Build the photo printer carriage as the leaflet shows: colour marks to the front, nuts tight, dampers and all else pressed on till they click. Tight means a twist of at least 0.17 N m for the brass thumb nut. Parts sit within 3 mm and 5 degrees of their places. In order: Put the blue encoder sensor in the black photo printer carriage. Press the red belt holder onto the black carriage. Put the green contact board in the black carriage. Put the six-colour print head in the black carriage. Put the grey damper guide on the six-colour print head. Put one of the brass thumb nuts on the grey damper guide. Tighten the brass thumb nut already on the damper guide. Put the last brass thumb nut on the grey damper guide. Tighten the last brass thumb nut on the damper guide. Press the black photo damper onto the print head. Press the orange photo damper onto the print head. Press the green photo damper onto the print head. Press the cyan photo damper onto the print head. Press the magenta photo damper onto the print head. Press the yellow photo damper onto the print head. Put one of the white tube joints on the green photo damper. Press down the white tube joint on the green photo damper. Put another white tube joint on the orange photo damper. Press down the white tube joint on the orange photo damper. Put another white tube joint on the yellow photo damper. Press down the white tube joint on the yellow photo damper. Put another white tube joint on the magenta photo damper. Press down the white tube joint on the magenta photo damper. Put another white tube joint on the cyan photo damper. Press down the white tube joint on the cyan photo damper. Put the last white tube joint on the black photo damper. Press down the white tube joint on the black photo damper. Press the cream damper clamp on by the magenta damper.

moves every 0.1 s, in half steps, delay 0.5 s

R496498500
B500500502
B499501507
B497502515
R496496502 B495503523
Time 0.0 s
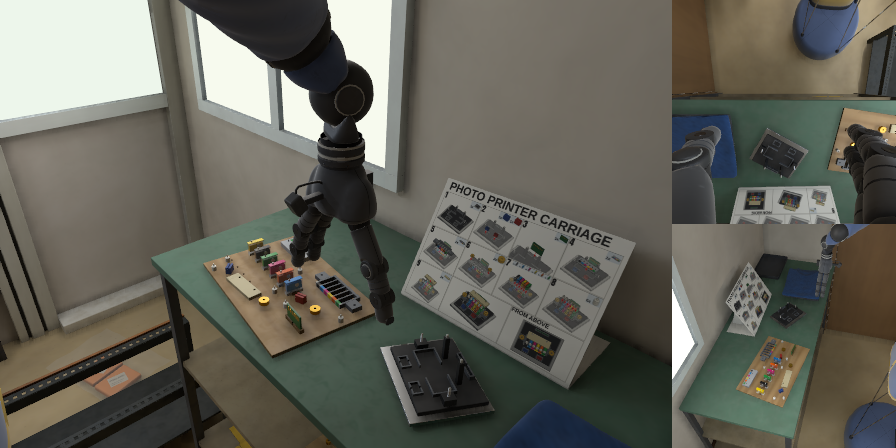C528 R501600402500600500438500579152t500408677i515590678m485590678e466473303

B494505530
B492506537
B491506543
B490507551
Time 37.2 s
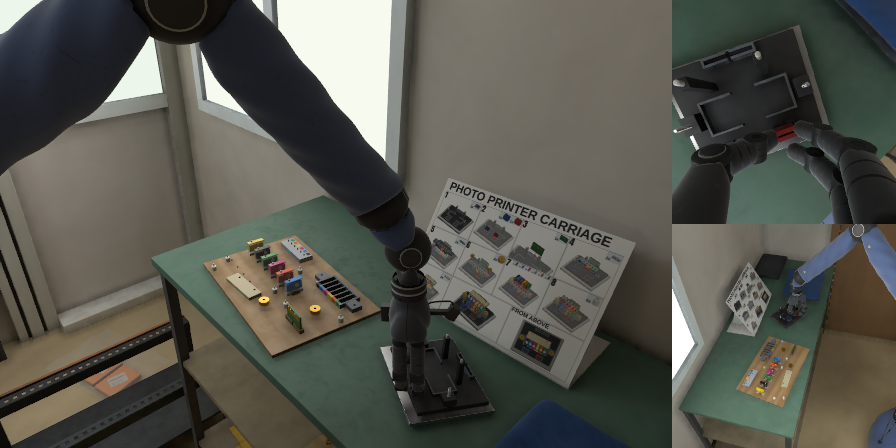C528 R534670424508599493479495402014t500482676i515521679m485515677e458503389

Rt500503499i500491497m500503501
R498498500500498500500t500502499m500504501
hold
Rt500504499i500489496m500501500
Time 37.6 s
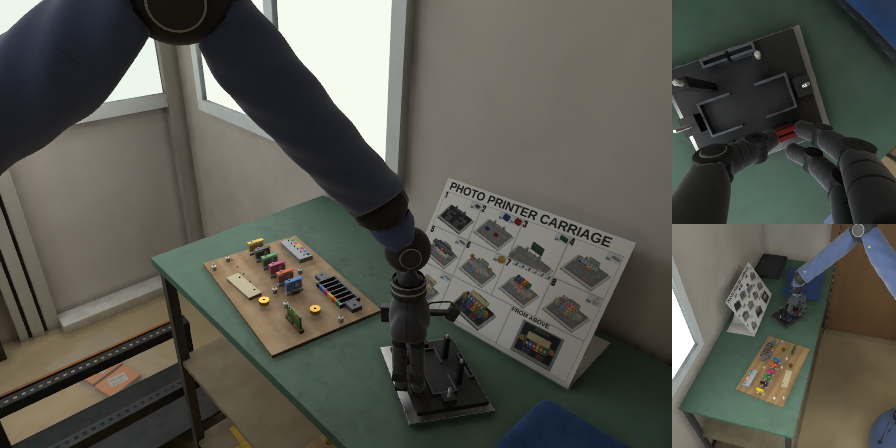C528 R534670424508599493479495402011t500483676i515522679m485512676e458503389

R498498498t500507498i500488496m500498499
Rt500509497i500486496m500496499
R498500498498500500500
R498500500t500507498i500488496m500499500
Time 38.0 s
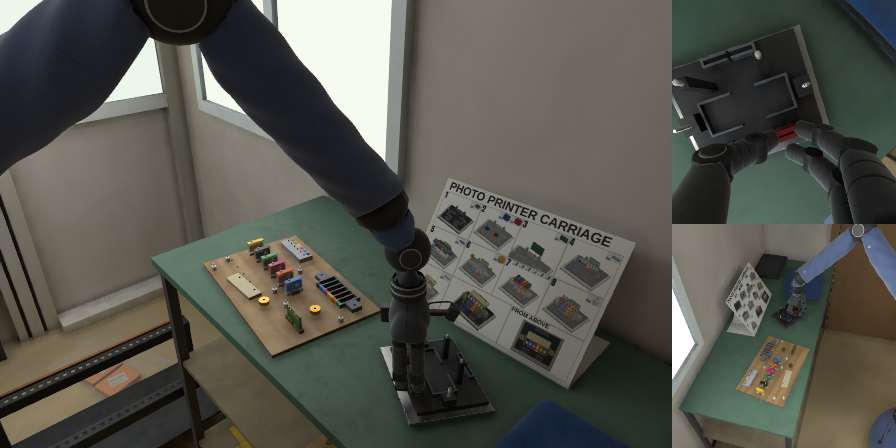C528 R534670424508599493480495402013t500483676i515522679m485513676e458503389

R496500502496500498500t500503499i500492497m500504501
R496500502496500498500t500501500i500494498m500505502
R496502502496500498500
R498502502496500500500m500503501
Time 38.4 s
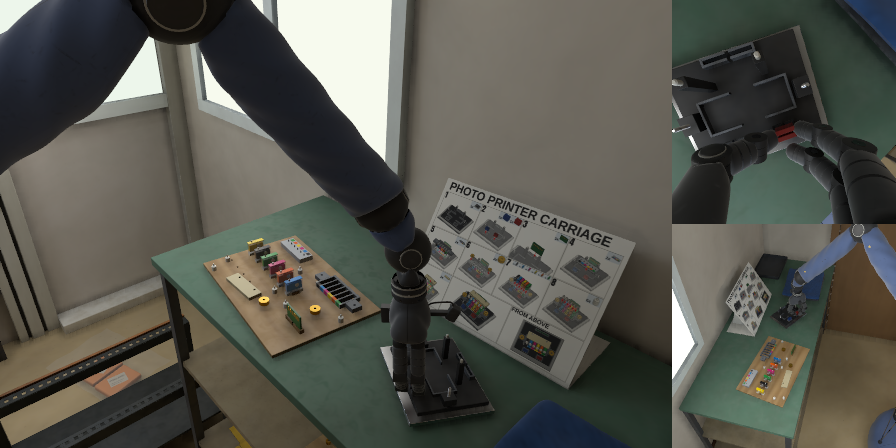C528 R534670424508599493480495402012t500482676i515521678m485513676e458503389

Rt500503499m500501500
Ri500493498
Rt500504499i500492498m500499500
Rt500505498i500490497m500497499
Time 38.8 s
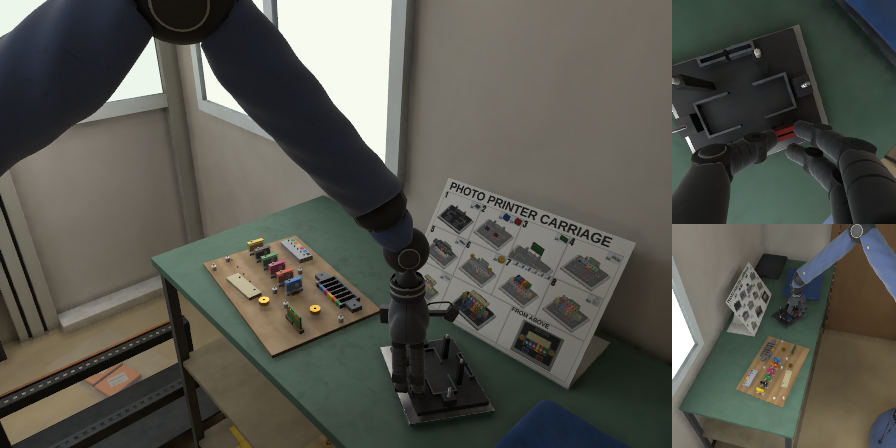C528 R534671424508599491480493402014t500481677i515521678m485514676e458503391

Rt500506498i500489497
Rt500503499i500494498m500499499
Rt500499500i500499500m500502500
Rt500498500i500501500m500504501
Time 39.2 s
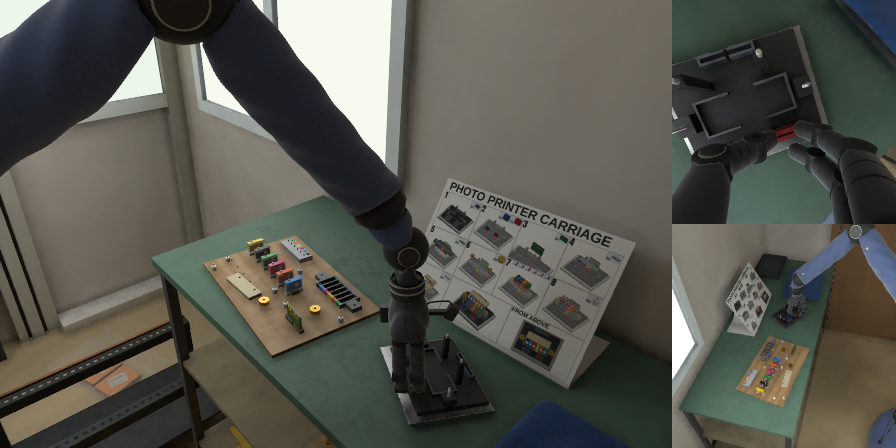C528 R534671424508599490480491402015t500482676i515521679m485516677e458504392

Rt500496500i500502500m500505501
Rt500495501i500503500m500505501
Rt500494501i500503499m500504500
Rt500494501i500503499m500503500
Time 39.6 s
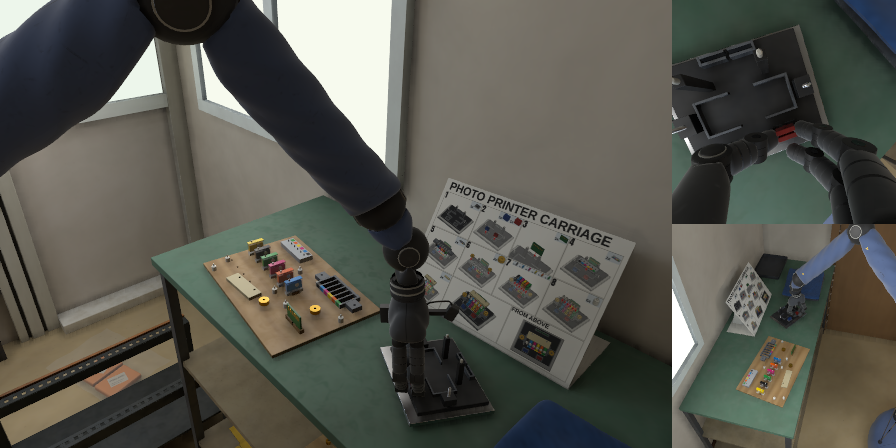C528 R534671424508599490480492402013t500482676i515521679m485514676e458504392

Rt500493502i500501500
R498488500i500499500
R498466500t500494502
R504462504502500502500m500501500
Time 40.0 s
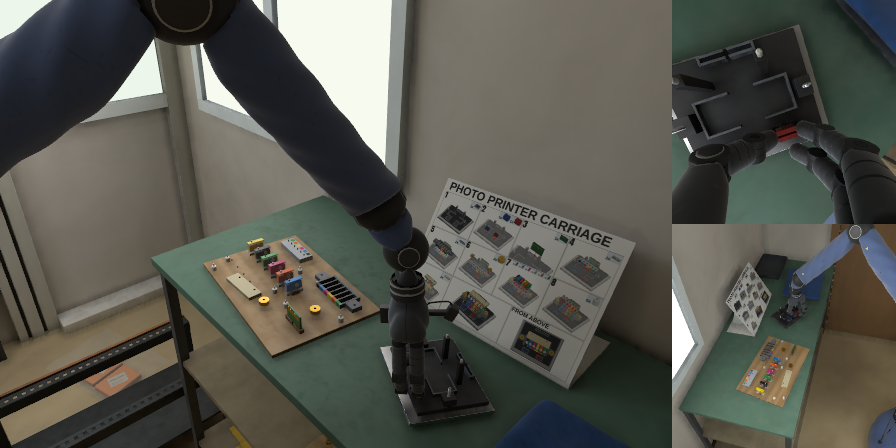C528 R534671424508599490480491402018t500481675i515524679m485519677e458504393

R516480510508500506500t500500499i500499500
R530494515514500510500i500499500m500502501
R534492517516500512500t500501500
R526492513512502510500i500499500
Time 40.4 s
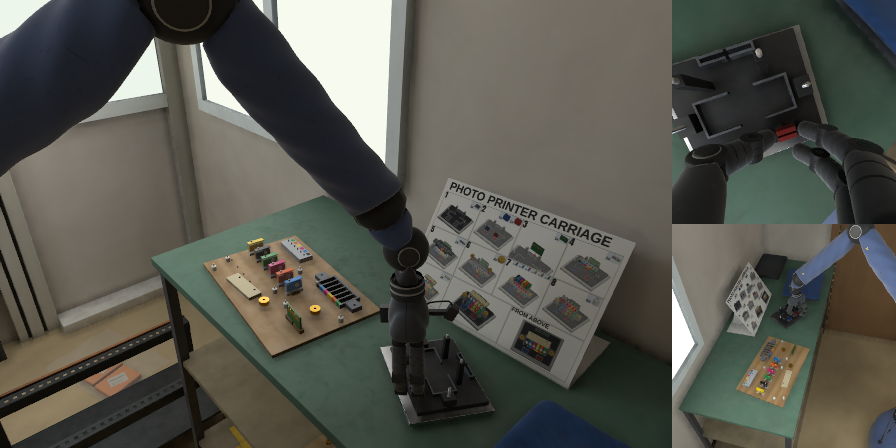C528 R534670424508599490480491402026t500476676i515526678m485522677e458503392

R510498506
R498508502
R496516500
R498514500e516528502
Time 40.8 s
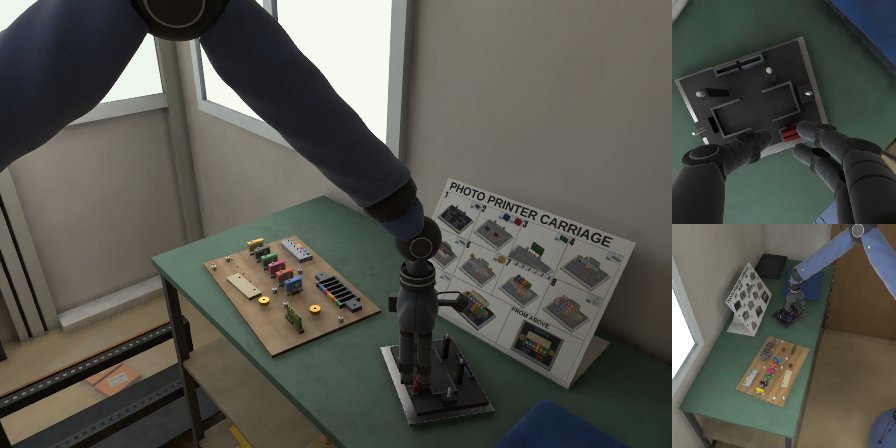C528 R537666426504600495480496402027t500474676i515525678m485523677e458503389

R498512502
Rm500503502
hold
Rm500504503
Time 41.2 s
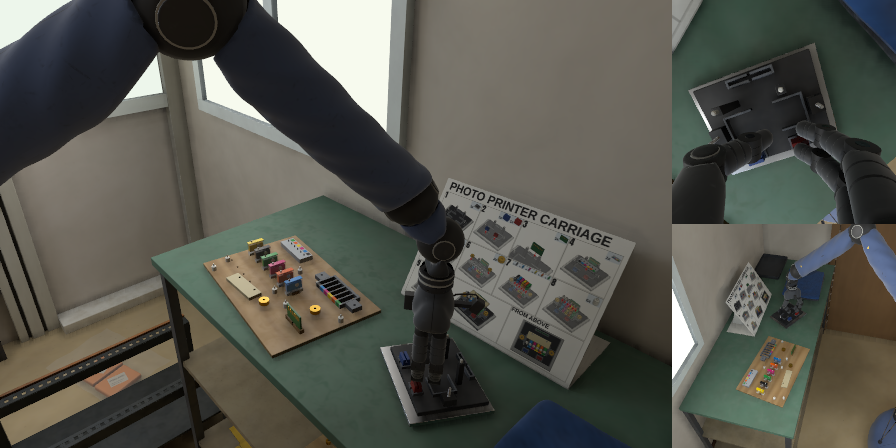C528 R541666428499600500480500402027t500474677i515524678m485523678e460507387

R496498504t500505500i500494500m500499502
R494478506
R478460513502504498500m500497501
R453450527500514498500t500502499i500498499m500499499
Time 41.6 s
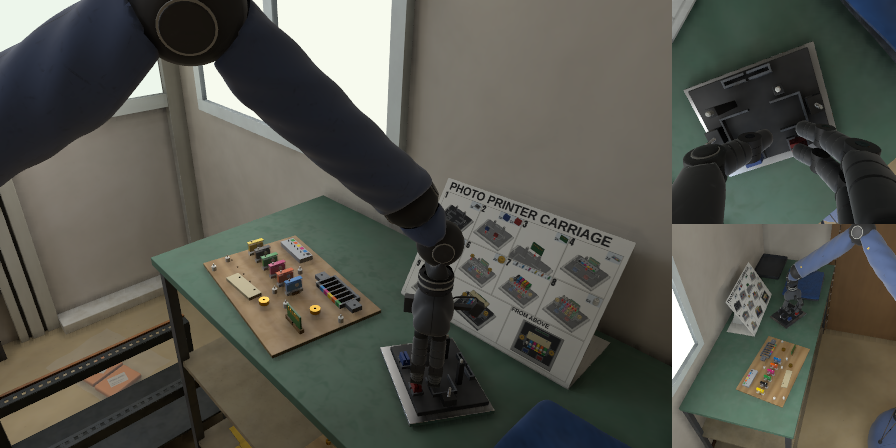C528 R541667428499600499479499402026t500475677i515524678m485522676e461508387

R429454544500524498500t500506498i500495499m500496499
R412464557498532500500t500501500i500501500m500498500
R406474565498534502500t500499501i500501501
R400480569498536504500
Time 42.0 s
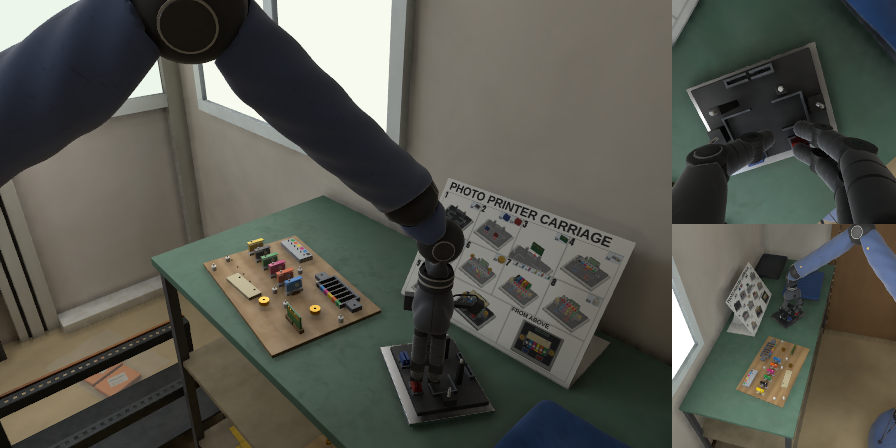C528 R541666429499600499480499402021t500478677i515520678m485522678e460507387

R398484569498536504500i500501500e504504506
R400488569498536502500e508510508
R400492569498536502500e512516514
R400496565498534504500
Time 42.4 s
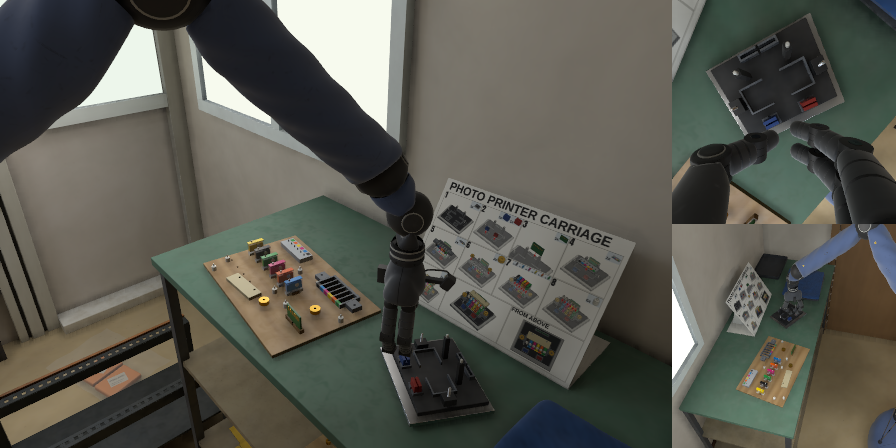C528 R527657437500600499464499407013t500482676i515516678m485519677e455498384

R404500563498532504500
R414506558498530504500
R427512548500526504500
R439518540500522502500
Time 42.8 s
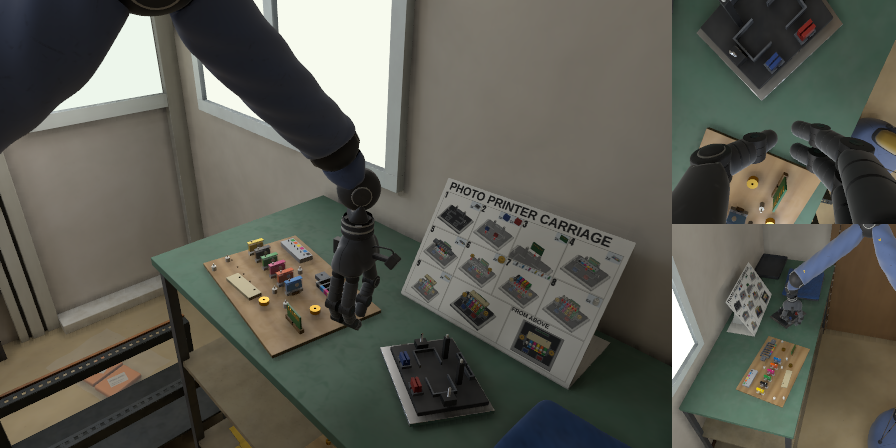C528 R505653452498600498440497420016t500480677i515518678m485519678e453496383

R455522529500514502500
R474530515
R490524504
R496510500
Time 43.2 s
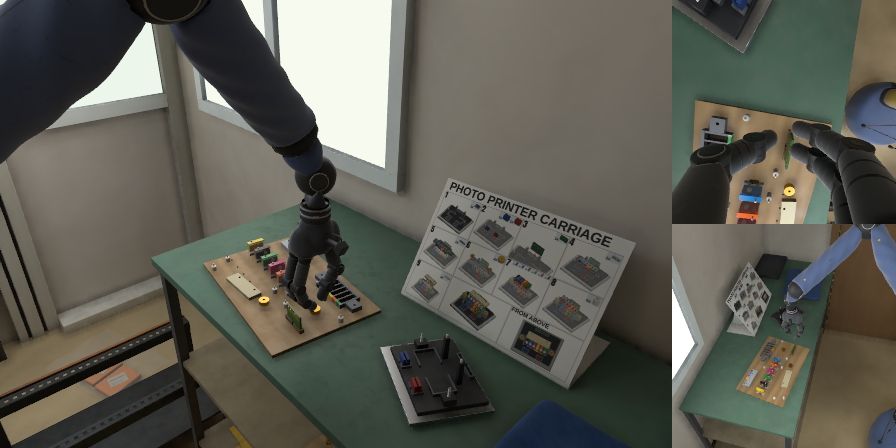C528 R485654466496600497422495438016t500480677i515519678m485519678e455498386

hold
hold
hold
hold
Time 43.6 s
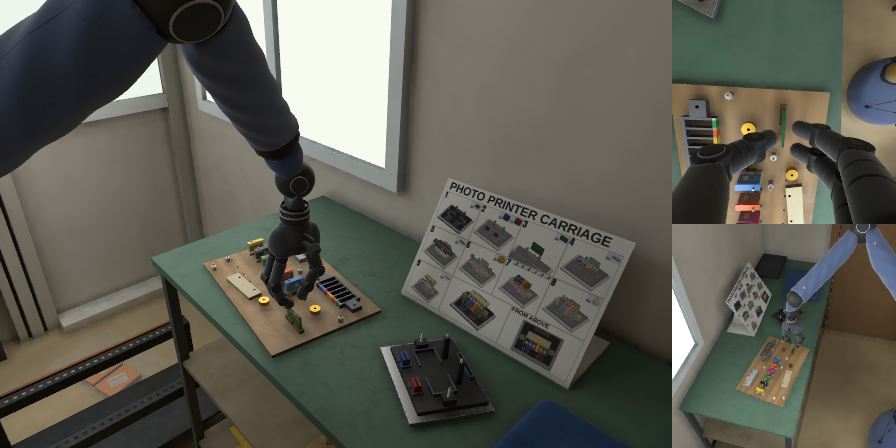C528 R476659473495600497416494447016t500480677i515519678m485519678e458504390

hold
R500498496
R500498496
hold
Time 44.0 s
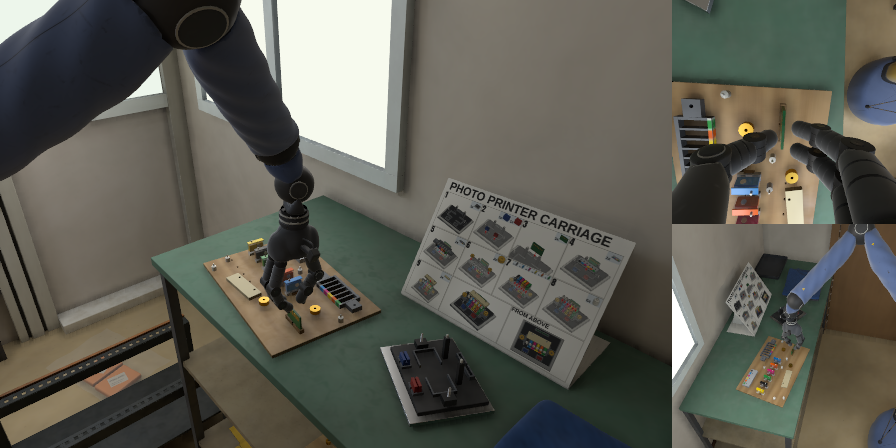C528 R475661473494600497416494446016t500480677i515519678m485519678e459504391

hold
R498516498
R498532498502500498500
R498534498
R498522498
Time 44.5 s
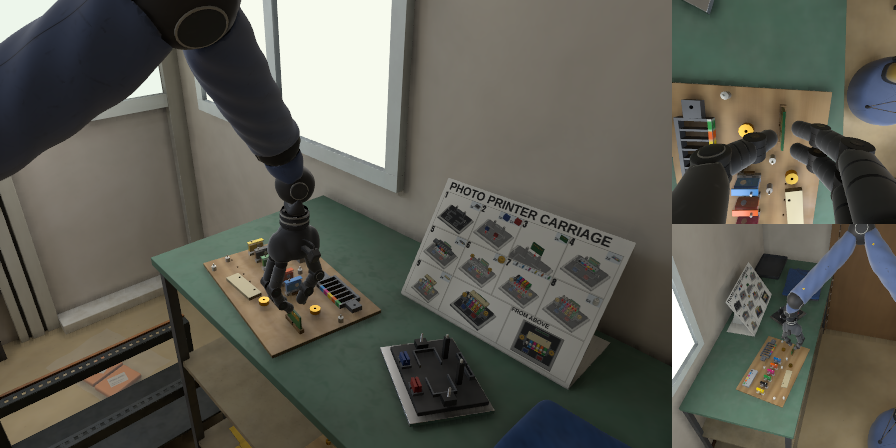C528 R476661473494600497416494446016t500480677i515519678m485519678e459504391

R496510498
hold
R498498498
hold
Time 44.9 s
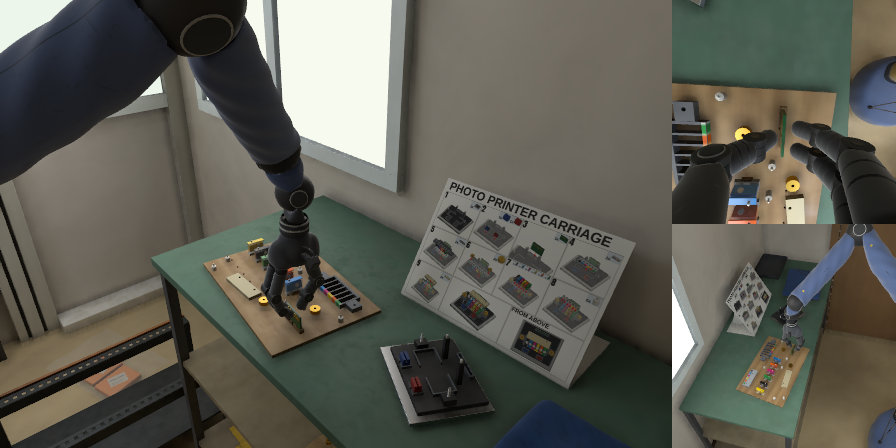C528 R476666473495600498416495446016t500480677i515519678m485519678e460507392

Rt500505500i500496500m500496500
Ri500495500
Rt500506500i500495500m500495500
Rt500506500i500495500m500495500
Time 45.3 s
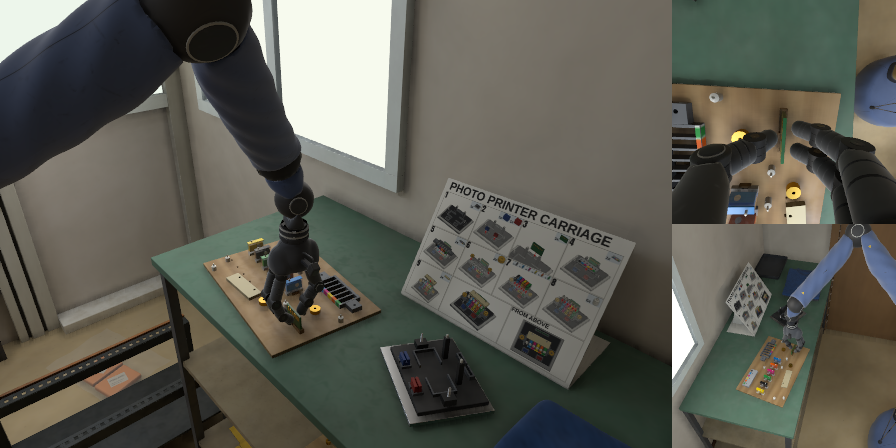C528 R476668472495600498416495446016t500480677i515519678m485519678e461508392

Rt500505500i500495500m500495500
Rt500505500i500495500m500495500
Rt500504498i500497499m500498499
Rt500511494i500492496m500493496
Rt500518491i500487494m500488494
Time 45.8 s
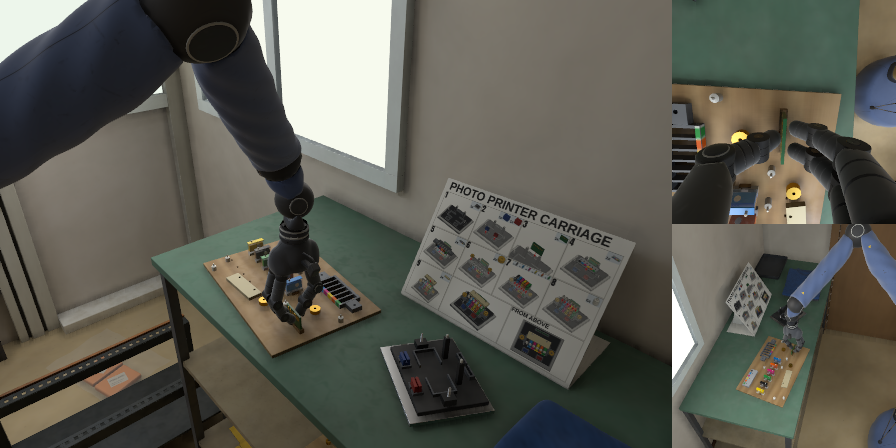C528 R476668472495600498416495446007t500485677i515514678m485515678e461508392

Rt500519490i500486493m500486494
hold
Ri500486494m500486494
Rt500518491
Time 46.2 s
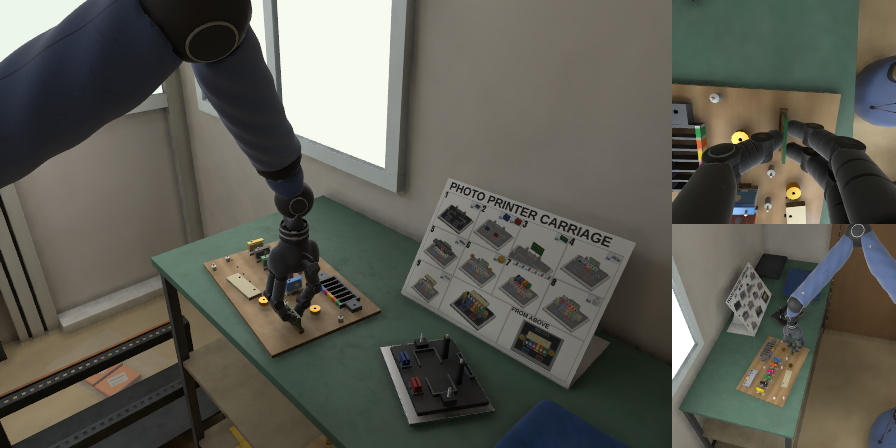C528 R476668472495600498416495446001t500489678i515512679m485512679e461508392

hold
hold
R500472500
R502446498500502500500
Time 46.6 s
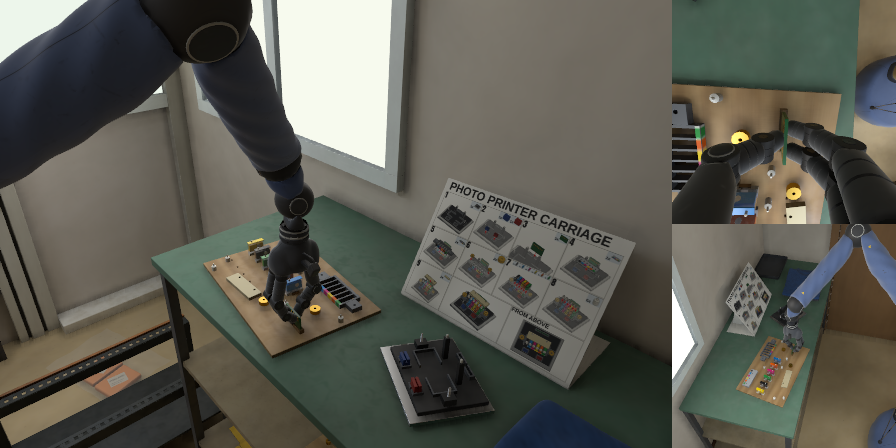C528 R476668472495600498416495446000t500490676i515511678m485511677e461508392

R512426492500504500500e487476480
R528418487498508502500
R557416476498510502500
R581420468500512502500
R597434461500512502500
R605450455498512502500
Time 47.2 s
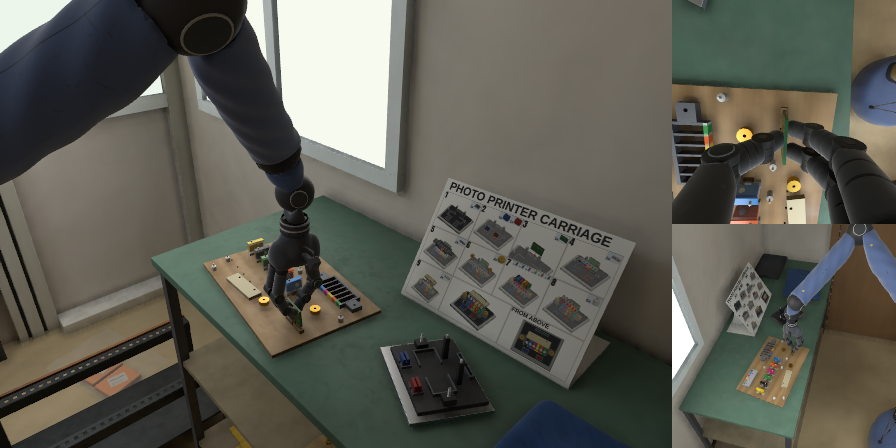C528 R476663472495600498415495447000t500490676i515511678m485511677e459505390

R611464453498512502500
R615474451498514500500
R613486451498514500500
R615494451498512500500
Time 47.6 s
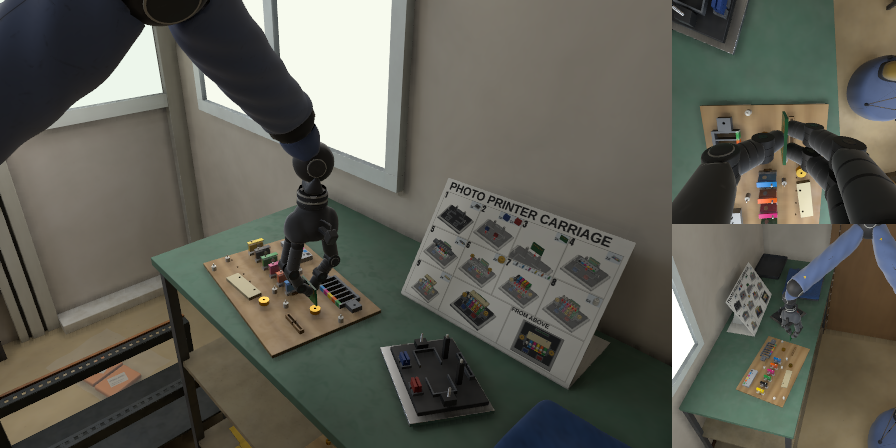C528 R488646467494600498412494453000t500490676i515511678m485511677e454497383

R615504451500512500500
R613514451500512498500
R609526453498512498500
R605538457498512500500
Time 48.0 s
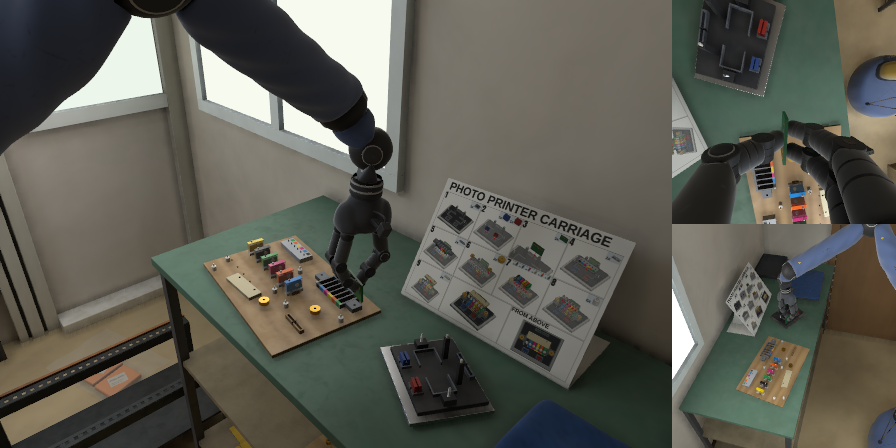C528 R512637457492600498408492462000t500490676i515511678m485511677e454496382

R591550463500512498500
R573560470500510498500
R547562479498508498500
R524562489498506498500
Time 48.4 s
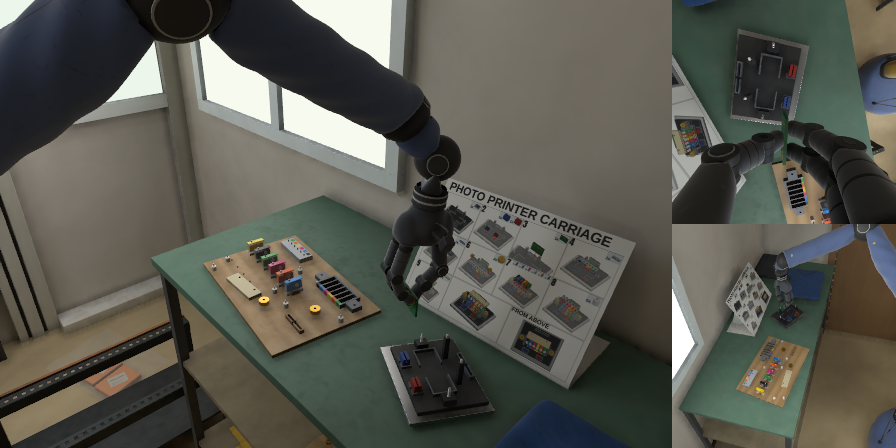C528 R538639446490599499405490471000t500490676i515511678m485511677e459504386

R508552496
R500540500
R496522500
hold
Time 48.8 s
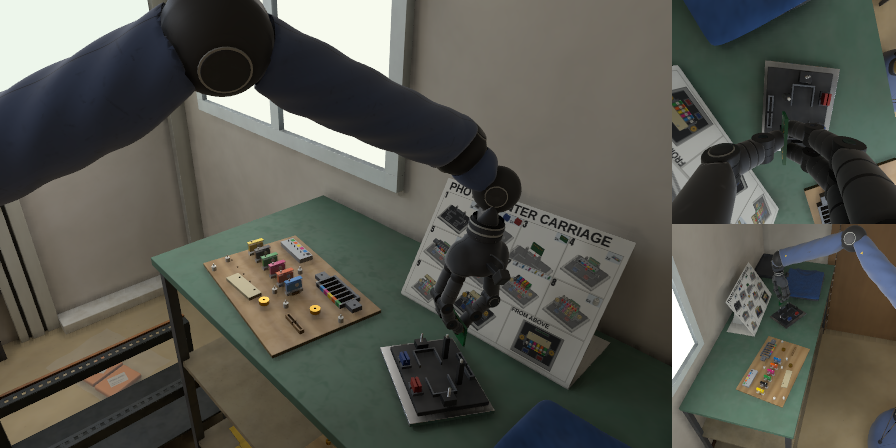C528 R559649438488599500403488479000t500490676i515511678m485511677e467519393

hold
hold
hold
hold
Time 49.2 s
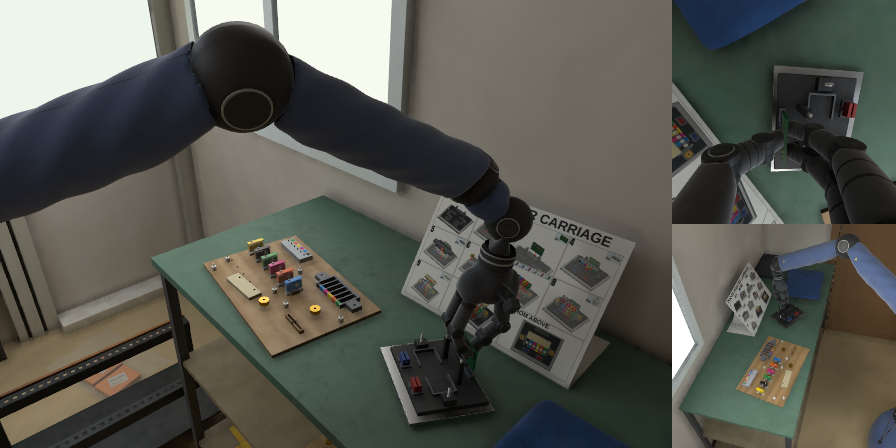C528 R563661436488599499402488482000t500490676i515511678m485511677e471528395

hold
R496496502
hold
hold
hold
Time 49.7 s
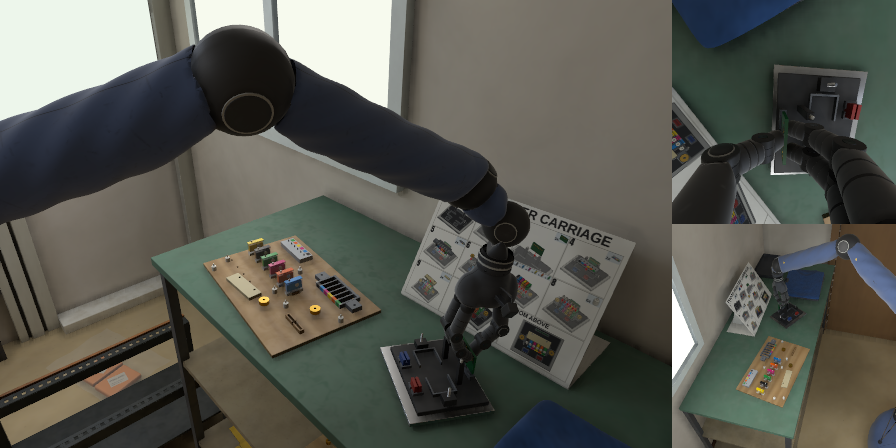C528 R562663436489599499402489482000t500490676i515511678m485511677e471529394

R498498502494502506500
R498500504490502510500
R498506506492500508500
R498506502
R498502502
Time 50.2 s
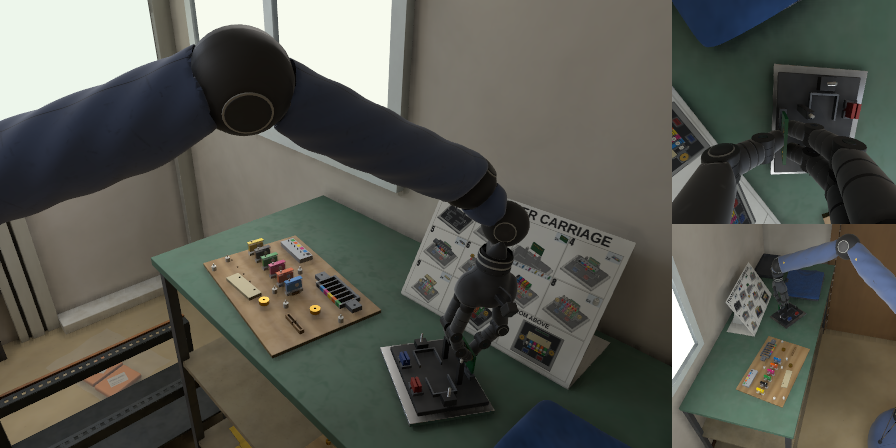C528 R562663436489599499402489482000t500490676i515511678m485511677e471529394

R498502506
R498502504504500494500
R494502500508500490500
R492500494508500490500e507506456
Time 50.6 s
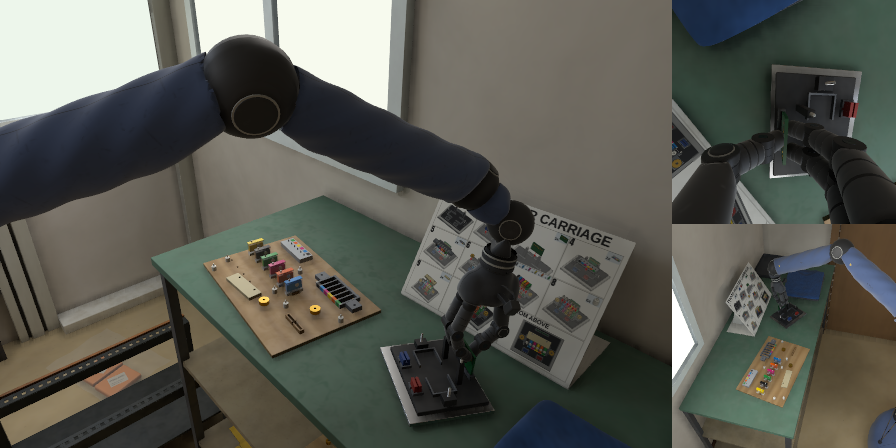C528 R563664437484598494403483483000t500490676i515511678m485511677e471532402

R490504496506500492500
R494508500
R496506500
R496508502i500485493
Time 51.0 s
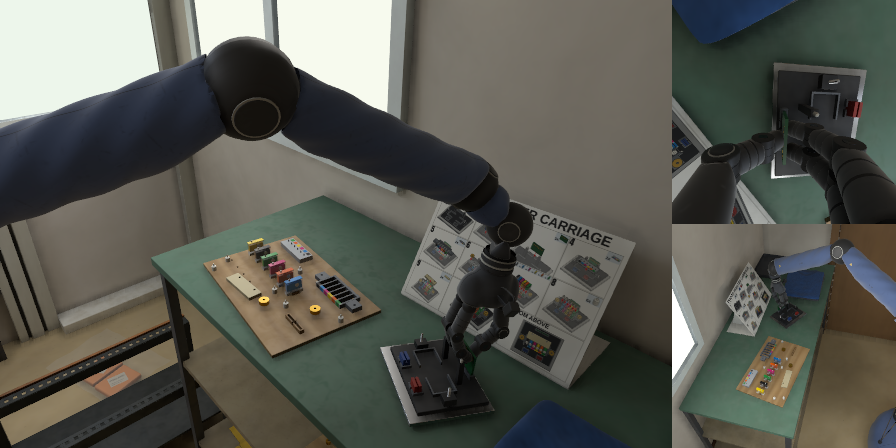C528 R563665437486599496403486483000t500490676i515511678m485511677e471533402

R496508502
hold
hold
R496500502
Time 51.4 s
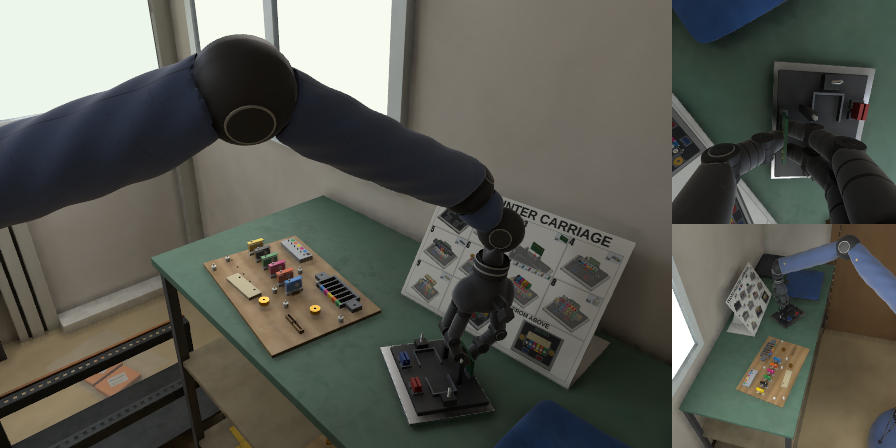C528 R562666437490600500402491482000t500490676i515511678m485511677e472531393

R496494500
R496494500
hold
hold
hold
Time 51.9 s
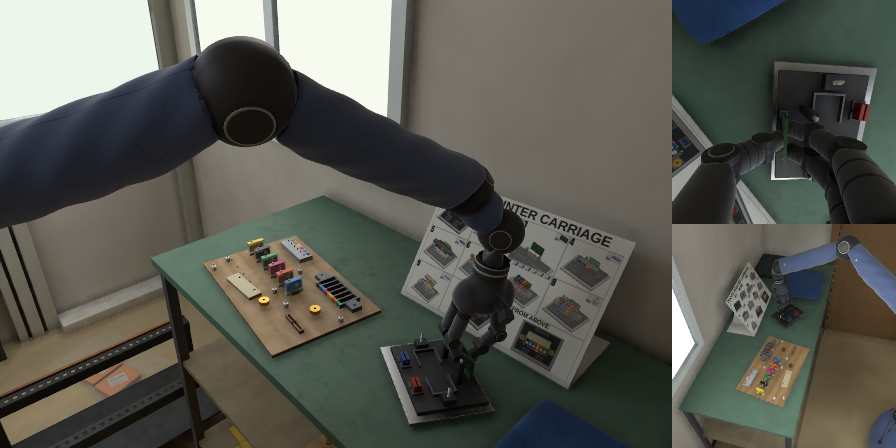C528 R562666437490600500402491482000t500491676i515511677m485511677e472532393

R496496500t500513494i500489495m500489496
Rt500504498i500496499m500496499
R496498500t500499500i500501500m500501500
Rt500498500i500502500m500502500
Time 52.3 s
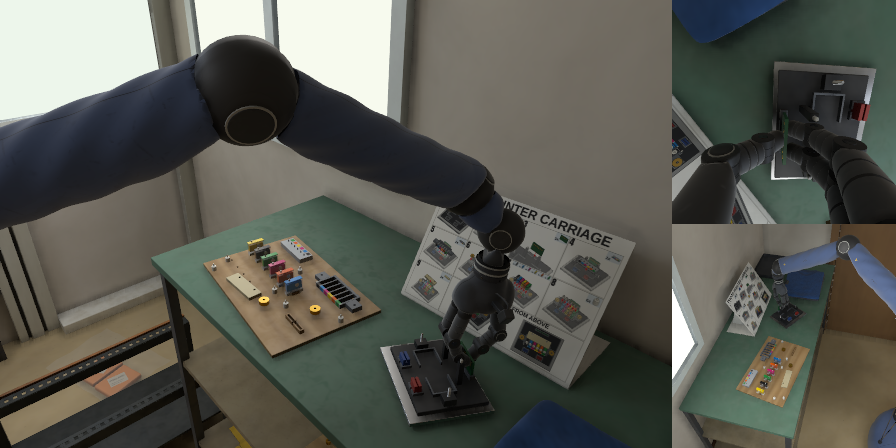C528 R562666437490600500402490482000t500490676i515511677m485511677e472531392

Rt500497500i500503500m500503500
Rt500497500i500504500m500504500
Rt500494500
Rt500496500
R496488502t500494500i500505500m500504500
R496470504t500487500i500513500m500512500
R490452510t500483500i500518500m500517500
R471446529500498500500
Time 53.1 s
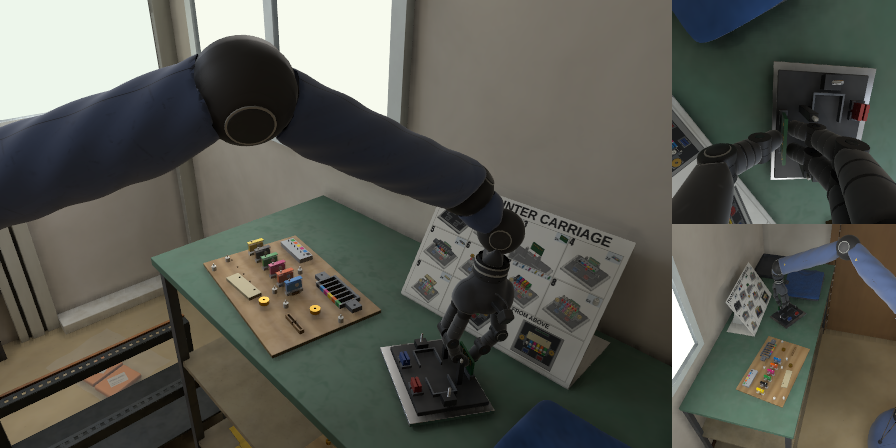C528 R562666437490600500402490482006t500486676i515514678m485515678e472531392

R452450553500494500500t500493500m500508500
R436458576500492500500
R427466590500492500500
R423474594500492500500
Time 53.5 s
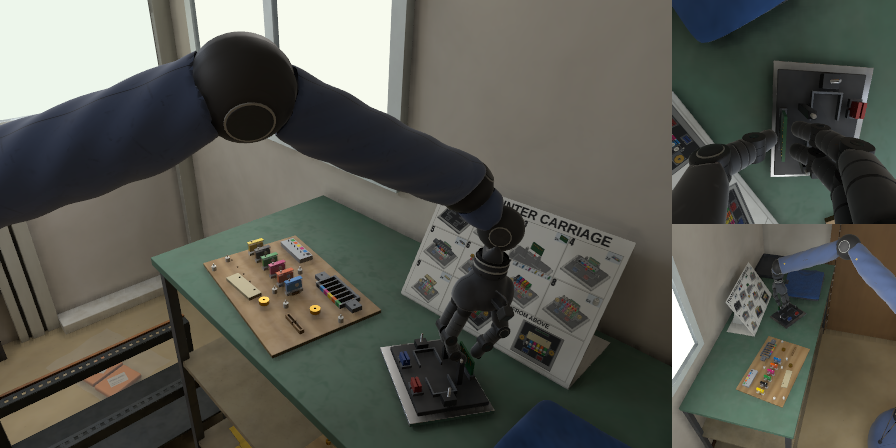C528 R562664437490600500402490482021t500477677i515521678m485520678e471529392

R421480594500490500500
R419484596502490500500
R421486594502492500500e497506540
R421490594500490500500e499512544
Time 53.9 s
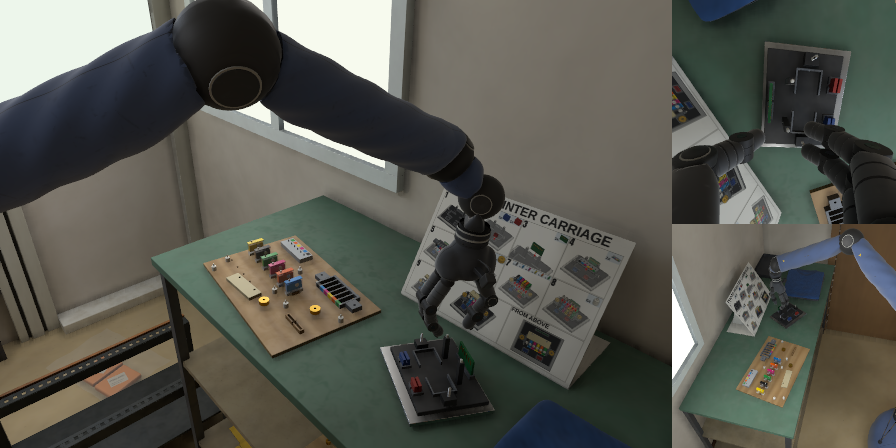C528 R553654448491600499403491479047t500464677i515534678m485534678e467520394

R421494596500490500500e497512552
R421496594502492500500
R419498596502492500500
R419498594502490500500
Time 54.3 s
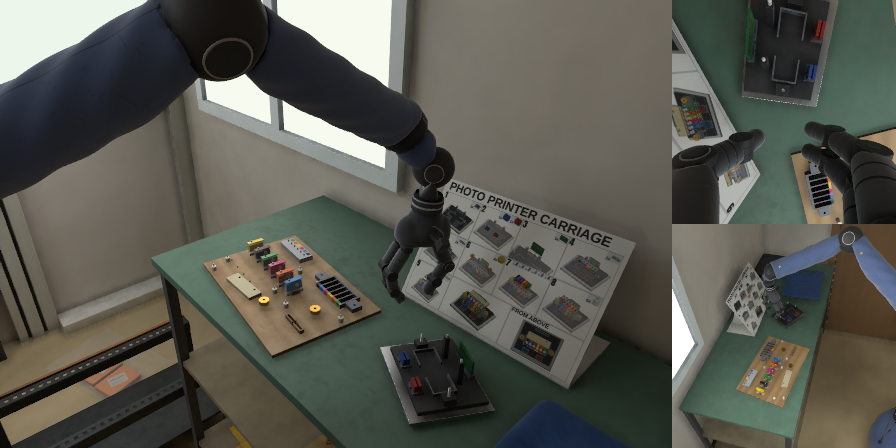C528 R537649469492600499404492472048t500464677i515535678m485534678e463514400

R421500594502490500500
R421504594500490500500
R421508594500490500500
R421512594502492498500
